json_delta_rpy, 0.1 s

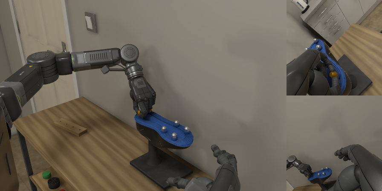R 463 -98 356, -21 95 -22, 93 27 25, 96, tips 15 -12 123, 21 106 124, 4 106 125, -13 107 122, -28 104 102. L 465 418 204, 0 0 -100, -19 98 0, 4, tips 18 -33 106, 18 -60 107, 7 -44 65, -10 -41 58, -21 -40 52. Base. Camera 246 -623 785, 20 88 -43, 97 -24 -6

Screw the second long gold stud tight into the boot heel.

{"left": {"rotation": {"roll": 0.0, "pitch": 0.0, "yaw": -0.3}, "grip": 0.00, "thumb": {"thumb_x": 0.0, "thumb_y": 1.2, "thumb_z": 0.5}, "index": {"index_x": 0.0, "index_y": -1.3, "index_z": 0.5}, "middle": {"middle_x": 0.0, "middle_y": -1.0, "middle_z": -0.9}, "little": {"little_x": -0.5, "little_y": -1.1, "little_z": -0.8}}}
